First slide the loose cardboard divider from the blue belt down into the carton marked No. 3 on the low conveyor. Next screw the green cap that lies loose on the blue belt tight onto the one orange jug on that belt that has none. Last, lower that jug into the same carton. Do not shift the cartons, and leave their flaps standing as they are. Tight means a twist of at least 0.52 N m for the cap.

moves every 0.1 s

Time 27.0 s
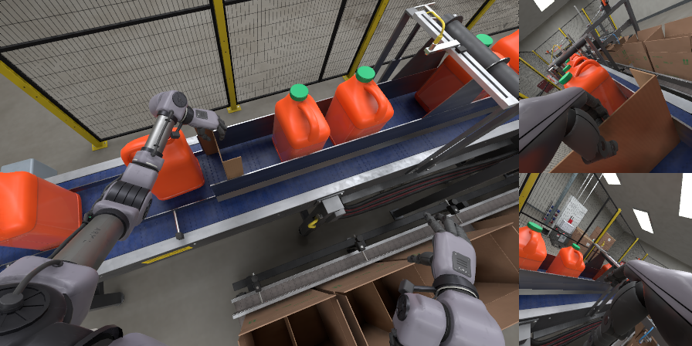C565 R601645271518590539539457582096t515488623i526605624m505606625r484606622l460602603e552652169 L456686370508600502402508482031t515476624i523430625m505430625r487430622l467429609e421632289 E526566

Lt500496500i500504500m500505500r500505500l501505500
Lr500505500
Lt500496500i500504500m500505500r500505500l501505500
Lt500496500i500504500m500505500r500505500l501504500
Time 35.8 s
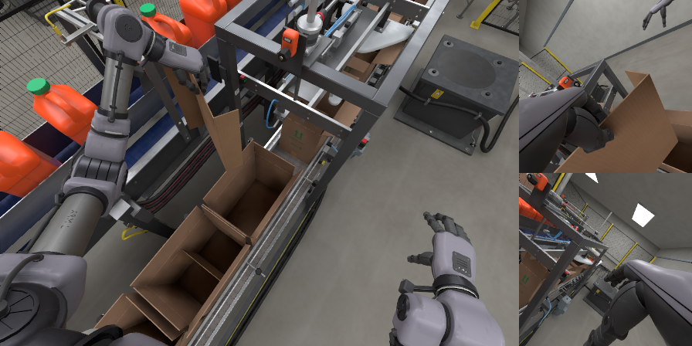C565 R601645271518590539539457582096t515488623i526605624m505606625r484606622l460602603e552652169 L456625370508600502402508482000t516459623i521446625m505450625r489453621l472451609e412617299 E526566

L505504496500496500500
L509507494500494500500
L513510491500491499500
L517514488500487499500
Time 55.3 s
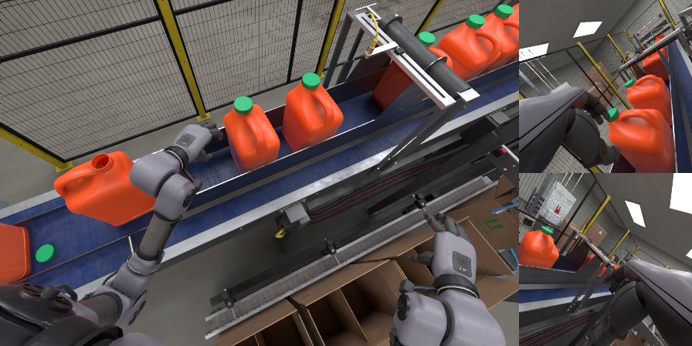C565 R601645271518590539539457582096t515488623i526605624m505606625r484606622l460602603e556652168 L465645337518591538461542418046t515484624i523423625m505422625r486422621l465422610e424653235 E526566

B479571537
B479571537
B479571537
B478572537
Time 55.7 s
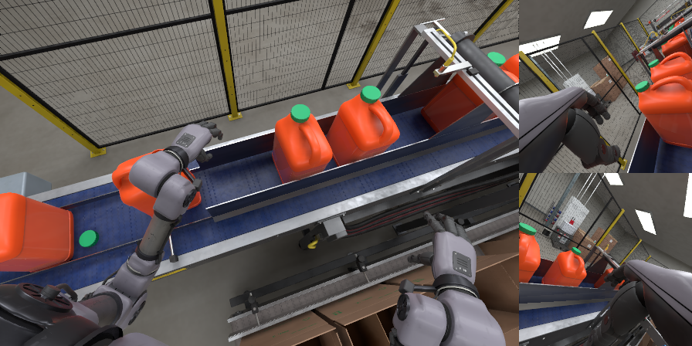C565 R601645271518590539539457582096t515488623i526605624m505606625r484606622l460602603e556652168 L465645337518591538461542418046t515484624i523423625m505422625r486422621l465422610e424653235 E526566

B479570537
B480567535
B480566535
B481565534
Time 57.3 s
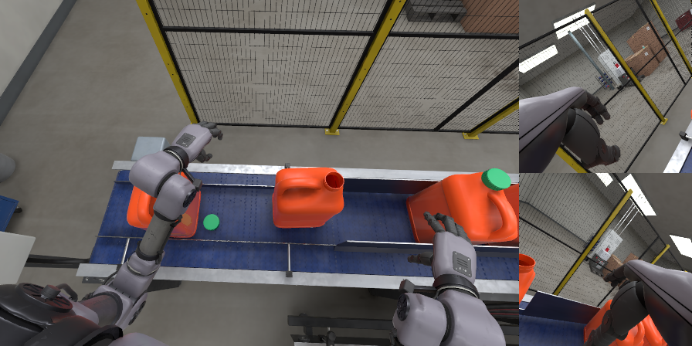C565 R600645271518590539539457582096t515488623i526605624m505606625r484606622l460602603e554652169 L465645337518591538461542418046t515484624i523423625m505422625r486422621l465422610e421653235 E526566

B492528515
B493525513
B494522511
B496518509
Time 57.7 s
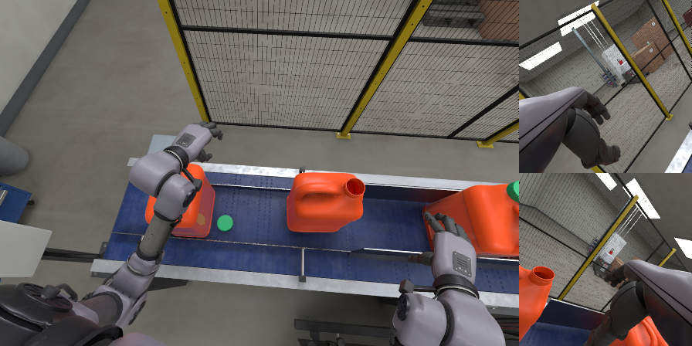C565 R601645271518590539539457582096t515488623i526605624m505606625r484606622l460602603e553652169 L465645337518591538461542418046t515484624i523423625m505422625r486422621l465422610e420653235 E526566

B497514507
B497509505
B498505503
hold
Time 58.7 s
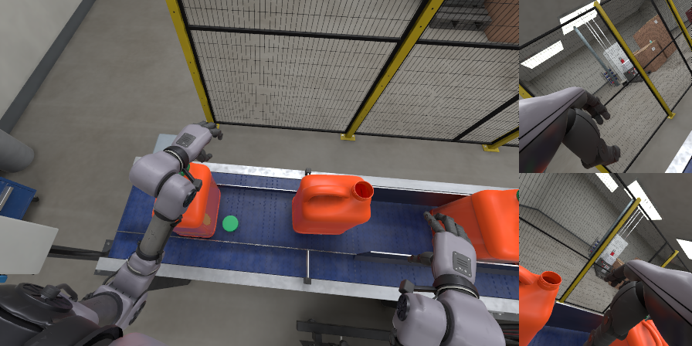C565 R601645271518590539539457582096t515488623i526605624m505606625r484606622l460602603e552652169 L465645336518591538461542418047t515485624i523422625m505422625r486422621l465422610e419653235 E526566

Lt499518501i502484501m500484501r502526485l504520495
Lt500523498i502478498m500477500r503537460l508538477
Lt501519497i501485498m500479499r501526453l506535459
Li501491499r500510465l503516460
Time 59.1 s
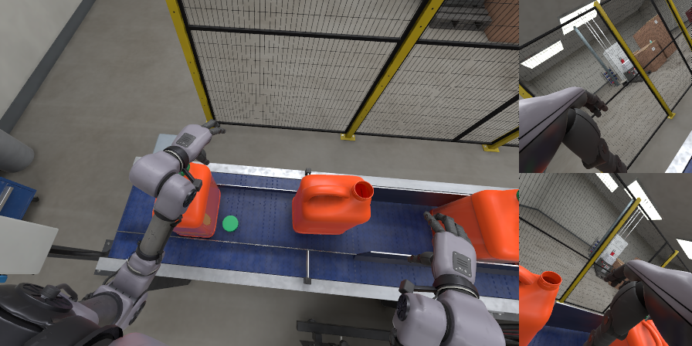C565 R601645271518590539539457582096t515488623i526605624m505606625r484606622l460602603e552652169 L465645336518591538461542418094t515508624i526399625m505399626r489460583l473460586e419653235 E526566

Li500496499r500501484l500502475
hold
Lm500499500r500500498l500500496
hold
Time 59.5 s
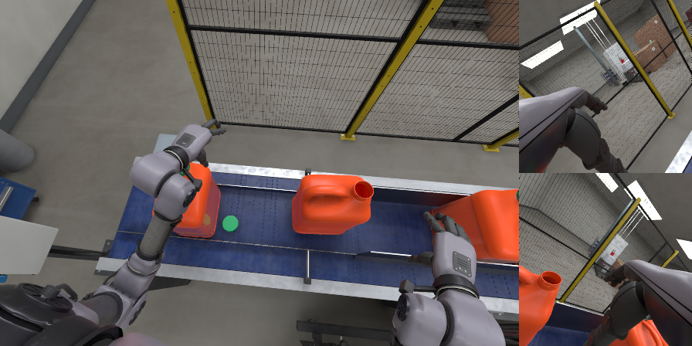C565 R601645271518590539539457582096t515488623i526605624m505606625r484606622l460602603e552652169 L465645336518591538461542418096t515512623i526398625m505394625r489460567l473462560e419653235 E526566

hold
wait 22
B499497499
B495486497
B491474495
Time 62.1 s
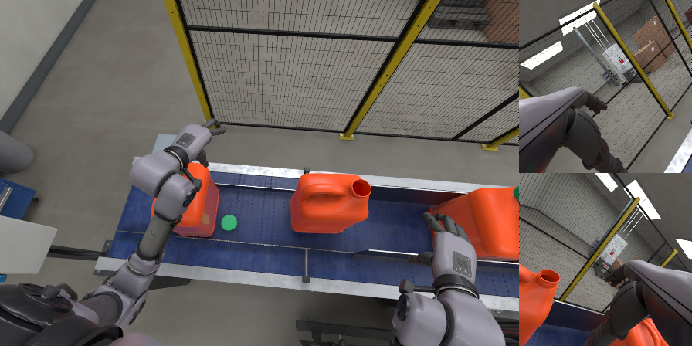C565 R601645271518590539539457582096t515488623i526605624m505606625r484606622l460602603e551652171 L465645337518591538461542418096t515512623i526397625m505394625r489460566l473462560e418653236 E526566

B489468494
B490473495
hold
hold
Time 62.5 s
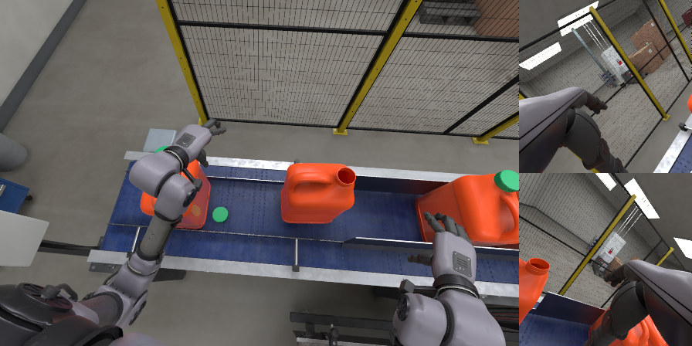C566 R601645271518590539539457582096t515488623i526605624m505606625r484606622l460602603e552652169 L465646336518591538461542418096t515512623i526397625m505394625r489460566l473462560e419653234 E526566

hold
hold
hold
hold
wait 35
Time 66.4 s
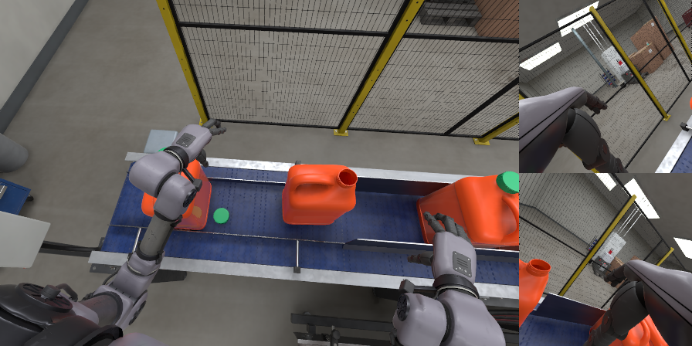C565 R601645271518590539539457582096t515488623i526605624m505606625r484606622l460602603e552652169 L465645336518591538461542418096t515512623i526396625m505394625r489460566l473462560e419653235 E526566

L501504499499499501500t500498501i500501500m500503500
L501509497498498502500
L502516495496496503500i500499500m500502500
L502523493495495505500
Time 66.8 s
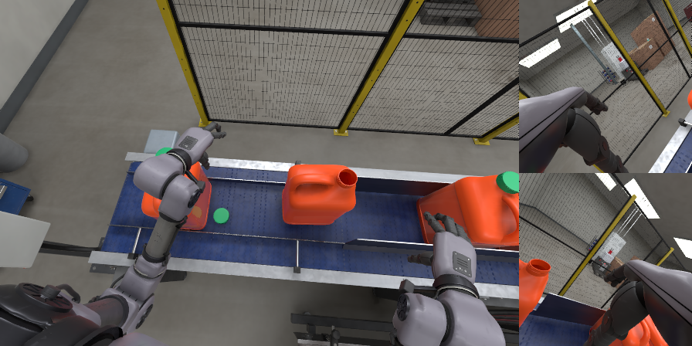C565 R601645271518590539539457582096t515488623i526605624m505606625r484606622l460602603e552652169 L466649335514592536463538415096t516510624i525400626m505396625r489460566l473462560e425654232 E526566

L504531490493493507500
L505537487491491509500
L506540486490491510500
L505541487490491510500
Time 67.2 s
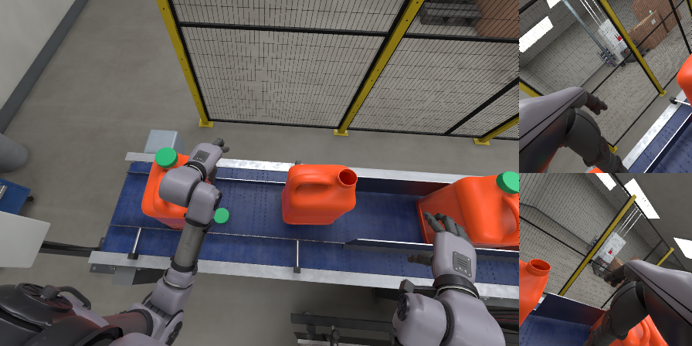C565 R601645271518590539539457582096t515488623i526605624m505606625r484606622l460602603e552652170 L467665330499597524470523407096t516510624i526398625m505396625r489460566l473462560e444654223 E526566

L503528491494493507500
L502511496
L500502499
hold
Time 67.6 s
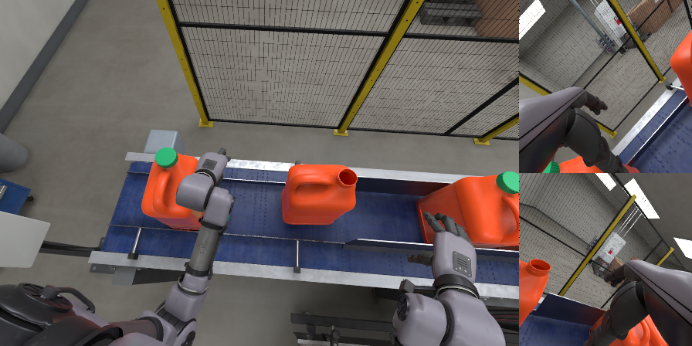C565 R601645271518590539539457582096t515488623i526605624m505606625r484606622l460602603e552652169 L468672327492598519475516405096t516510624i526398625m505396625r489460566l473462560e451653220 E526566

hold
hold
L499504499499500500500
L499510498498501500500
L498518495498501501500
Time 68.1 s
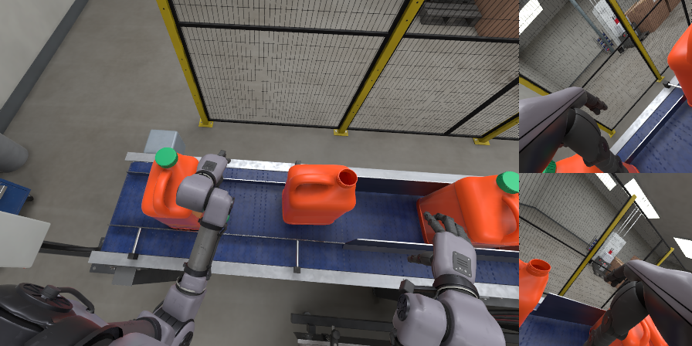C565 R601645271518590539539457582096t515488623i526605624m505606625r484606622l460602603e552652169 L467676326492598517474514405096t516510624i526398625m505396625r489460566l473462560e449653220 E526566

L497524493497501502500
L497532491496502502500
L496539490496502502500
L495545487495501502500
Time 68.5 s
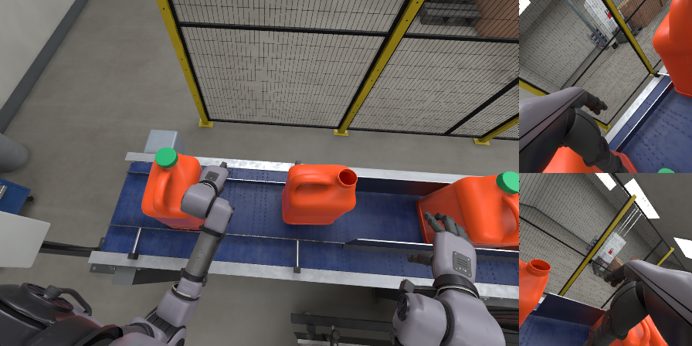C565 R601645271518590539539457582096t515488623i526605624m505606625r484606622l460602603e552652169 L465691322489599511471508405096t516510624i526398625m505396625r489460566l473462560e445653216 E526566

L494546487495501502500
L494547488496500503500
L495548488497499503500
L496547489498497503500
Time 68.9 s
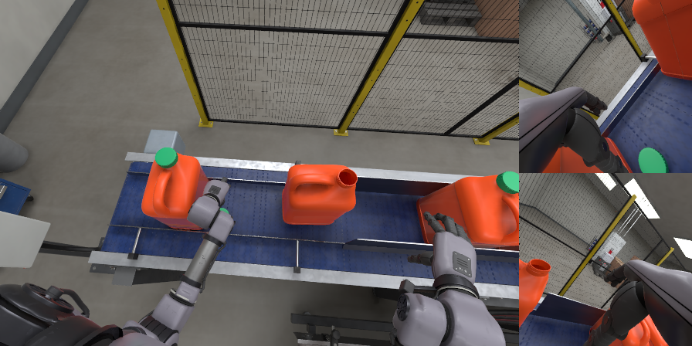C565 R601645271518590539539457582096t515488623i526605624m505606625r484606622l460602603e552652169 L463712316485599505472501404096t516510624i526398625m505396625r489460566l473462560e441653214 E526566

L495545490499495503500
L496543491500494503500
L496539492500493502500
L497532494501494502500
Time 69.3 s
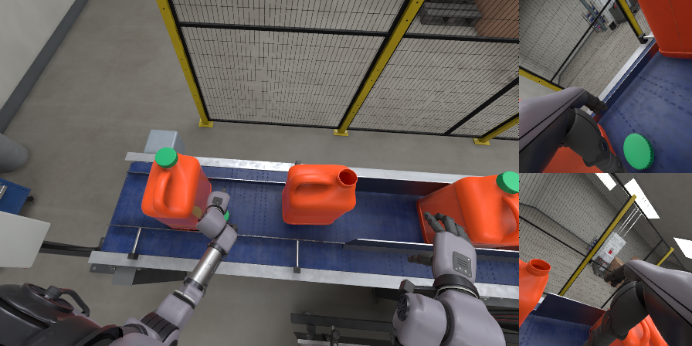C565 R601645271518590539539457582096t515488623i526605624m505606625r484606622l460602603e552652169 L461730313481598503481499402096t516510624i526398625m505396625r489460566l473462560e441653216 E526566

L498527495501495502500
L499519496
L499512498500498501500
L499506499
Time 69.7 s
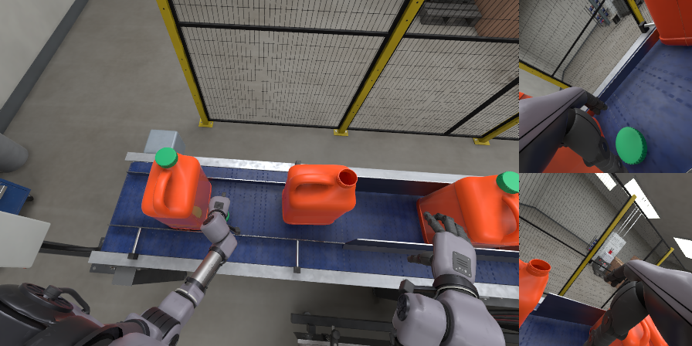C565 R601645271518590539539457582096t515488623i526605624m505606625r484606622l460602603e552652169 L460737311478598502486499401096t516510624i526398625m505396625r489460566l473462560e442654218 E526566

hold
hold
hold
L499505500
L498511500
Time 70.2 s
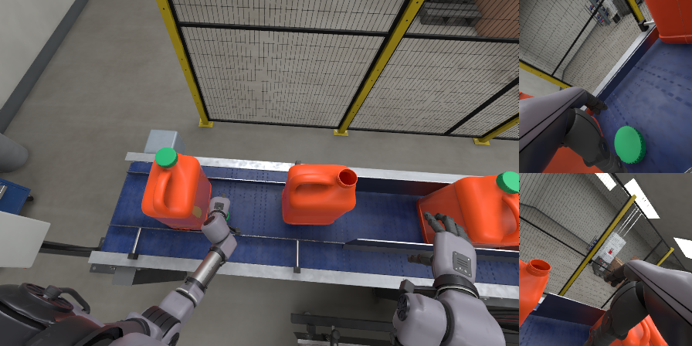C565 R601645271518590539539457582096t515488623i526605624m505606625r484606622l460602603e552652169 L460739311478598502486499401096t516510624i526398625m505396625r489460566l473462560e441654219 E526566

L497519501
L496525501
L496527501
L495528500
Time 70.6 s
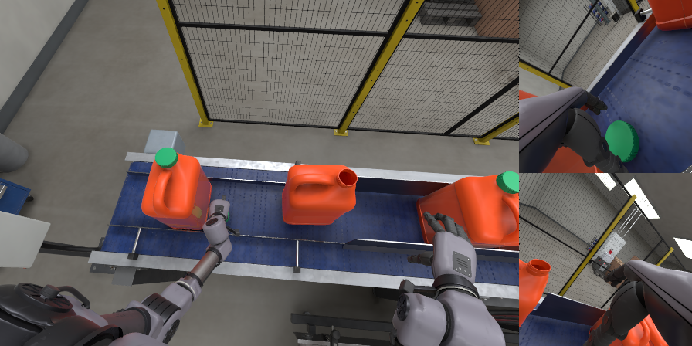C565 R601645271518590539539457582096t515488623i526605624m505606625r484606622l460602603e552652169 L459750311478598502486499401096t516510624i526398625m505396625r489460566l473462560e440655225 E526566

L495526501
L495522501
L496516501
L497510500
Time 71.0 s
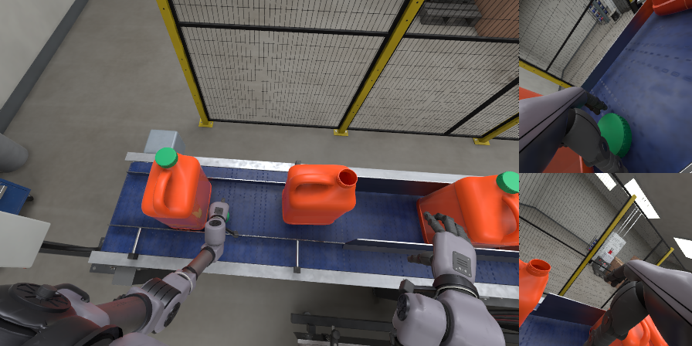C565 R601645271518590539539457582096t515488623i526605624m505606625r484606622l460602603e552652169 L457758312478598502486499401096t516510624i526398625m505396625r489460566l473462560e439655234 E526566

L499505500
hold
hold
Lt499496501i500500499m500501500
Lt499493501i500503500m500505500
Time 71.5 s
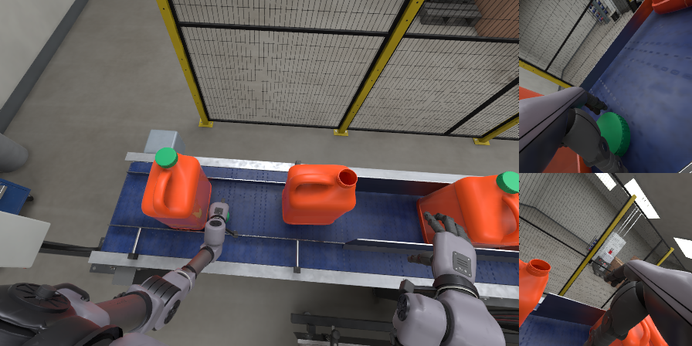C565 R601645271518590539539457582096t515488623i526605624m505606625r484606622l460602603e552652169 L456759312478598502486499401096t515509624i526398626m505396625r489460566l473462560e439655235 E526566

hold
Lt500496500i500500499m500505500
Lt500497500m500505500
Lt500497500i500496498m500505500
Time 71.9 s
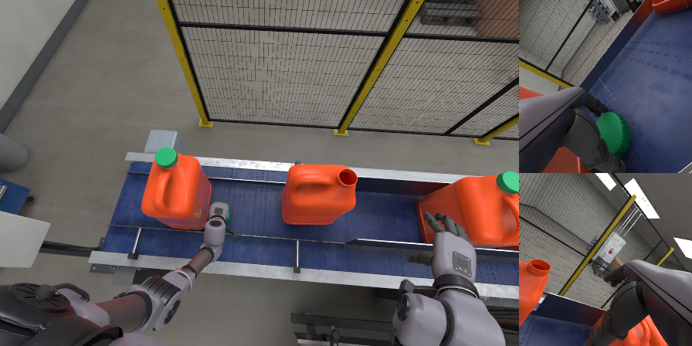C565 R601645271518590539539457582096t515488623i526605624m505606625r484606622l460602603e552652169 L456759312478598502486499401083t515502625i525405627m505403625r489460566l473462560e439655235 E526566

Lt500497500i501491498m500505500
Lt500497500m500505500
Lt500497500m500505500
Lt500497500m500505500
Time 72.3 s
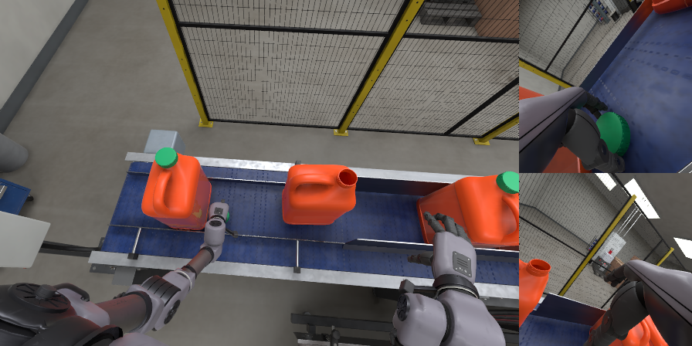C565 R601645271518590539539457582096t515488623i526605624m505606625r484606622l460602603e552652169 L456759312478598502486499401079t515498625i525399626m505409625r489460566l473462560e439655235 E526566

Lt500497500m500505500
Lt500497500m500505500
Lm500505500
Lt500495500i500501500m500503499
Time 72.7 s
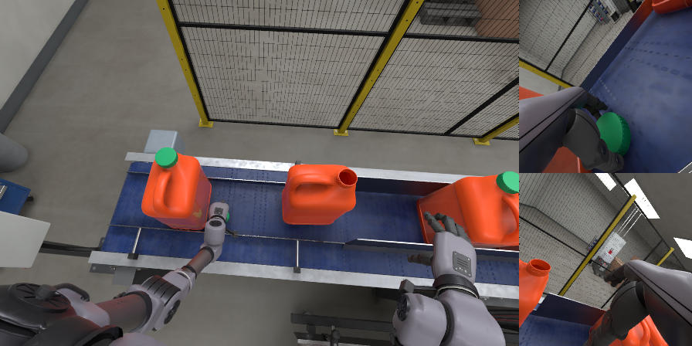C565 R601645271518590539539457582096t515488623i526605624m505606625r484606622l460602603e552652169 L456759312478598502486499401074t515496625i526398626m505414626r489460566l473462560e439655235 E526566

Lt501478499i499510502m500510498r500500498l500500498
Lt502462494i499517503m500518496r500500497
Lt502459492i499516502m500522495r500500497l500500497
Lt502459491i499513501m500526494r500500497
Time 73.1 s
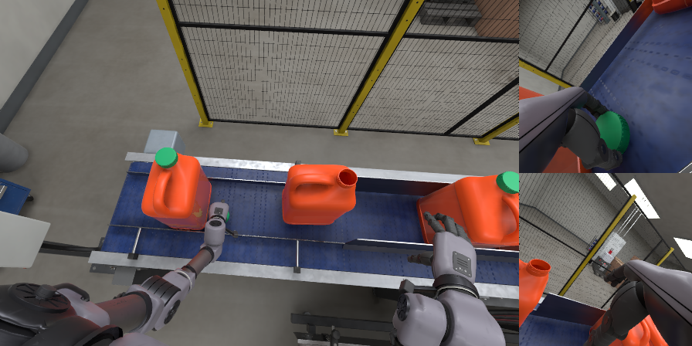C565 R601645271518590539539457582096t515488623i526605624m505606625r484606622l460602603e552652169 L456759312479598502486499401064t515491625i524410628m505413625r489460564l473462557e439655235 E526566

Lt503459490i499511500r500500497l500500498
L500501499i500510500r500500497l500500498
Li500510500r500500497l500500498
hold
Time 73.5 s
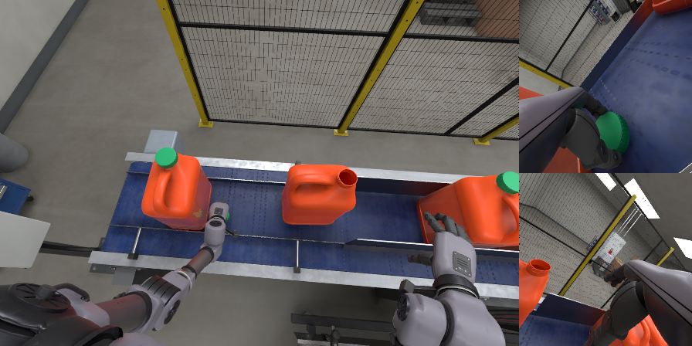C565 R601645271518590539539457582096t515488623i526605624m505606625r484606622l460602603e552652169 L456759312479598502486499401063t514491625i524411629m505414625r489460560l473462555e439655235 E526566

L500500500t504459490i500510500r500499497l500499498
L501497500
L502493499
L503485500i500510500r500499499l500499498
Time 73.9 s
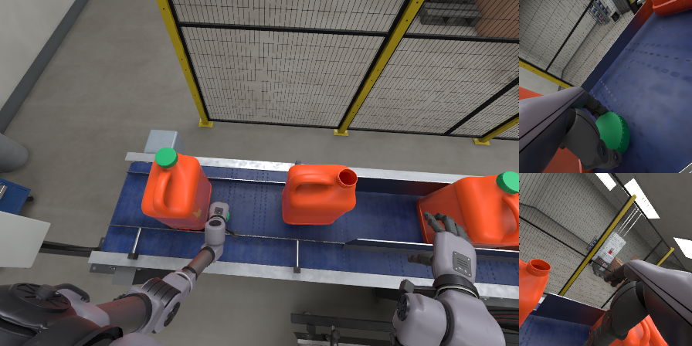C565 R601645271518590539539457582096t515488623i526605624m505606625r484606622l460602603e552652169 L457758311479598502486499401063t514491625i524411629m505414625r488459557l473461553e439655233 E526566

L504477501
L506469500
L507461501i500510500r500498499l500499499
L508456505500499500500
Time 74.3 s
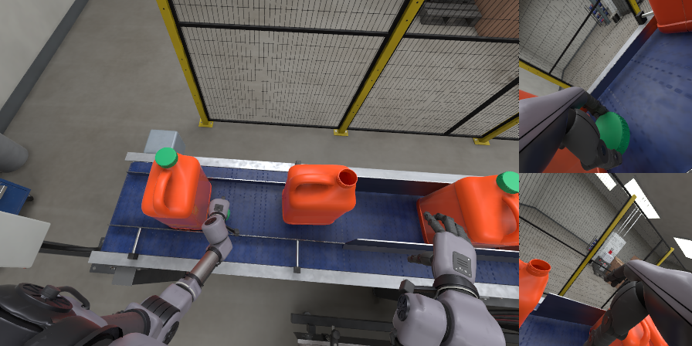C565 R601645271518590539539457582096t515488623i526605624m505606625r484606622l460602603e552652169 L459744312479598502486499401063t514491625i524411629m505414625r488458556l472460551e440654223 E526566

L507453509
L507450514500499501500
L506451519500498501500
L507453524500497501500
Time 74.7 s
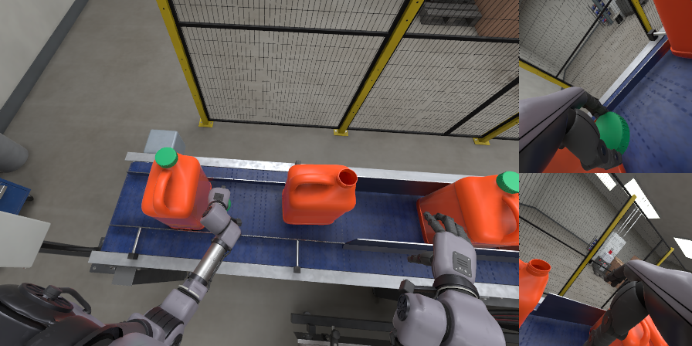C565 R601645271518590539539457582096t515488623i526605624m505606625r484606622l460602603e552652169 L462723317479598502488499401063t514491625i524411629m505414625r488457556l472460550e444653219 E526566

L506453528500496501500
L506454530500496501500
L505453531500495500500
L504454530500494500500
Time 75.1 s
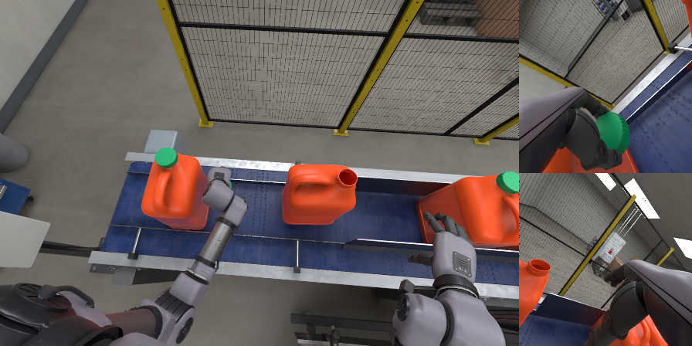C565 R601645271518590539539457582096t515488623i526605624m505606625r484606622l460602603e552652169 L464703330479598501494500400063t514491625i524411629m505414625r488457556l472460550e449654228 E526566

L502453529500493500500
L500452527500492501500
L499452526500490501500
L498451525500489500500
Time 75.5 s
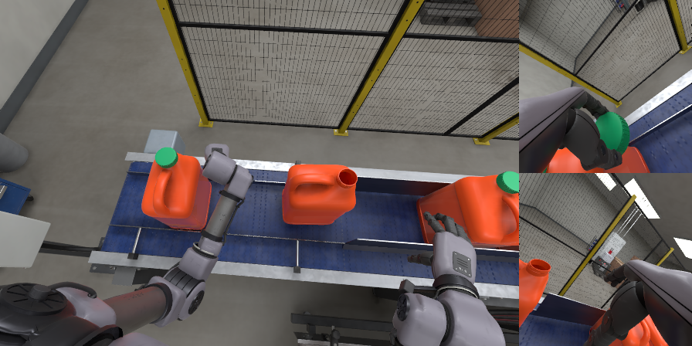C565 R601645271518590539539457582096t515488623i526605624m505606625r484606622l460602603e552652169 L465682342479598498506500400063t514491625i524411629m505414625r488457556l472460550e454653242 E526566

L497453524500488500500
L497457522500486501500
L498462520500485501500t505459490i500509500
L498469516500485500500
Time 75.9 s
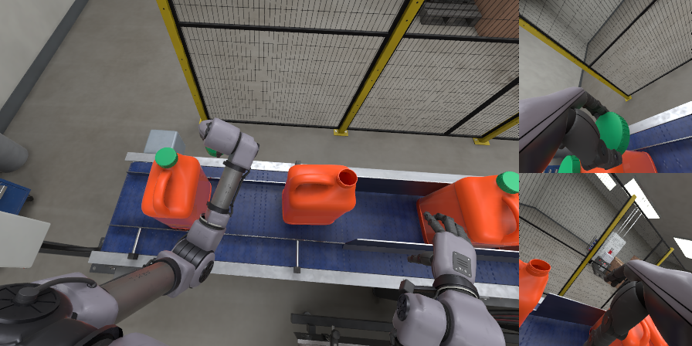C565 R601645271518590539539457582096t515488623i526605624m505606625r484606622l460602603e552652169 L464663351479598494526500404063t515491625i524411629m505414625r488457556l472460550e459648259 E526566

L498476514500484500500
L498484512499482500500
L499489510500482501500
L498491509500482501500
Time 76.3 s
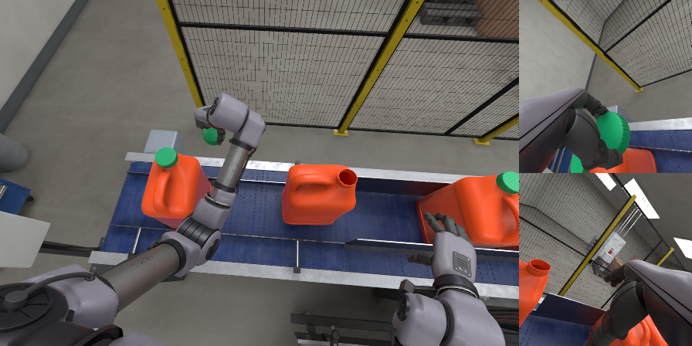C565 R601645271518590539539457582096t515488623i526605624m505606625r484606622l460602603e552652169 L463655356482598489551500414063t516491625i524411629m505414625r488457556l472460550e463642270 E526566

L499492508500483500500
L499493507500486500500
L499494506500488500500
L499496504500491500500
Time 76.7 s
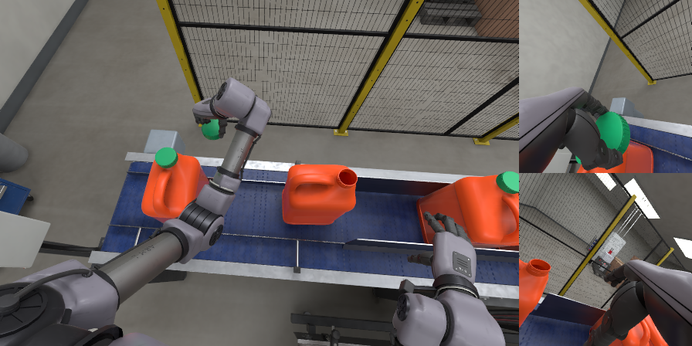C565 R601645271518590539539457582096t515488623i526605624m505606625r484606622l460602603e552652169 L462652359485598485569500428063t516491625i524411629m505414625r488457556l472460550e465637277 E526566

L500497503500495500500
L500499501
hold
hold
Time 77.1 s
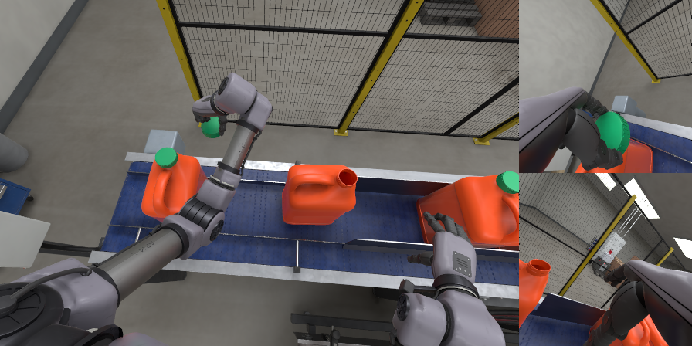C565 R601645271518590539539457582096t515488623i526605624m505606625r484606622l460602603e552652169 L462652360486598484572500431063t516491625i524411629m505414625r488457556l472460550e465636279 E526566

hold
B500497498
B500489493
Lt502459490i500509500 B501476485
Li500509500 B501464477
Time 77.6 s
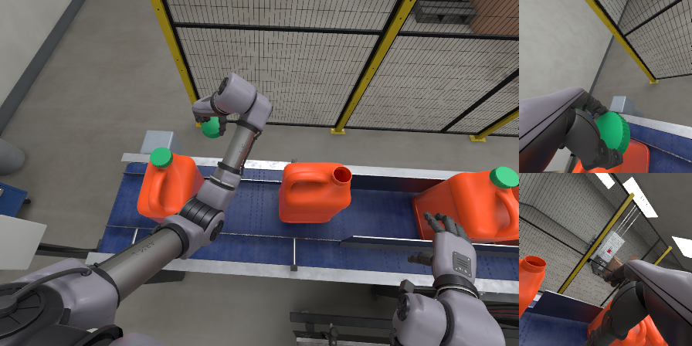C565 R600646271518590539539457582096t515488623i526605624m505606625r484606622l460602603e552652169 L462651360485598484572500431063t516491625i524411629m505414625r488457556l472460550e465636279 E526566

Li500509500 B501453470
Li500509500 B501446465
Li500509500 B500440461
Lt504459490i500509500 B500438460
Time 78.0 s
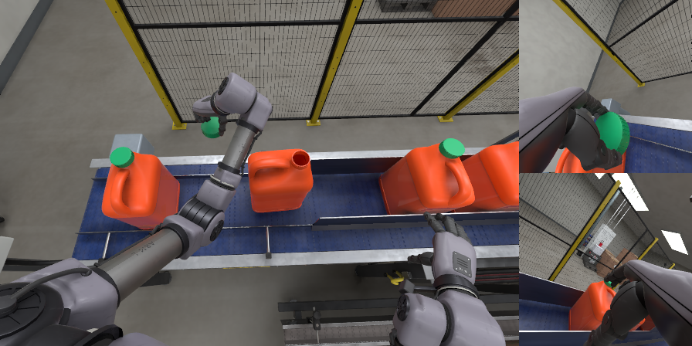C565 R601645271518590539539457582096t515488623i526605624m505606625r484606622l460602603e552652169 L462651360486598484572499431063t514491625i524411629m505414625r488457556l472460550e465636279 E526566

Li500509500 B500438460
Li500509500 B501439460
Li500509500 B501445464
Li500508500 B501451469
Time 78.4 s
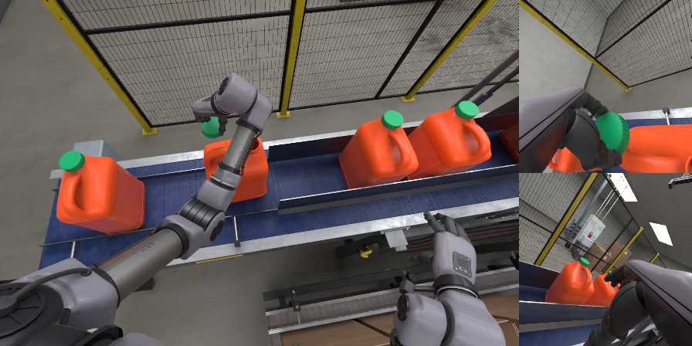C565 R601645271518590539539457582096t515488623i526605624m505606625r484606622l460602603e552652169 L462652360485598484572500431063t514491625i524411629m505414625r488457556l472460550e465636279 E526566

Li500508500 B500460475
Li500508500 B500472482
Li500508500 B500485490
Li500508500
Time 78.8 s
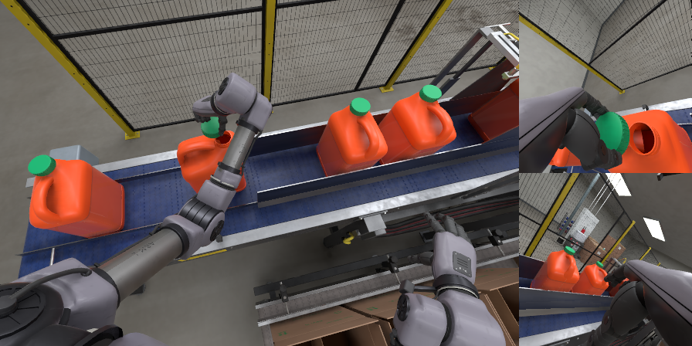C566 R601645271518590539539457582096t515488623i526605624m505606625r484606622l460602603e552652169 L462652359485598484572500431063t514491625i524411629m505414625r488457556l472460550e465636279 E526566

Li500508500
Li500508500
Li500508500
Li501508500
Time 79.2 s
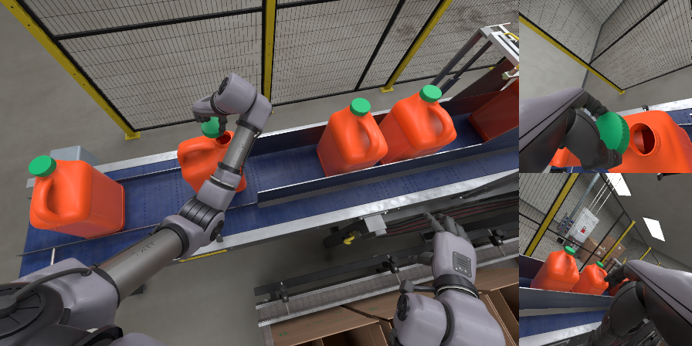C565 R601645271518590539539457582096t515488623i526605624m505606625r484606622l460602603e552652169 L462652360486598484572500431063t514491625i524411629m505414625r488457556l472460550e465636279 E526566

Li501508500
Li501508500
Lt505459490i501508500
Li501508500
Li501508500
L501502500500499500500i501508500
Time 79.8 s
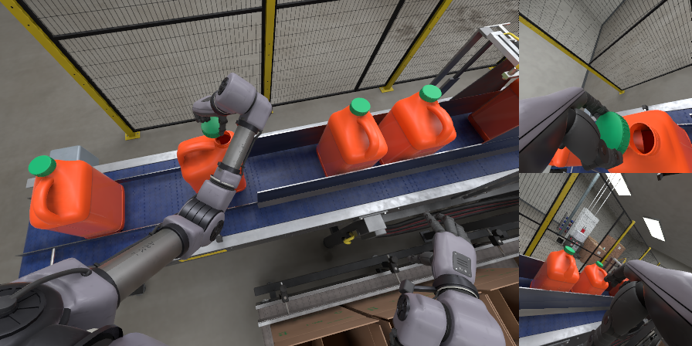C565 R601645271518590539539457582096t515488623i526605624m505606625r484606622l460602603e552652169 L462652360486598484572500431063t516491625i524411629m505414625r488457556l472460550e465636279 E526566

L503505501500498500500t503459490i501508500
L505510502500496500500i501508500
L508517504500493501500i501508500
L509521505500491501500i501508500
